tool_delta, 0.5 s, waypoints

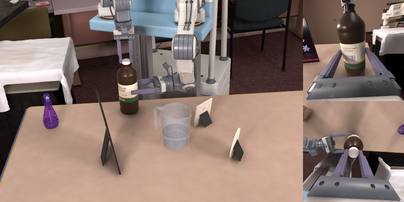R -137 780 1712, 0 100 0, -100 0 -2, 32. L -119 913 1716, -98 0 -20, -20 0 98, 76. Camera 1025, -2 50 87, 100 4 0

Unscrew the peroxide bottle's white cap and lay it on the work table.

R503505488500500504490 L500500500500500500491
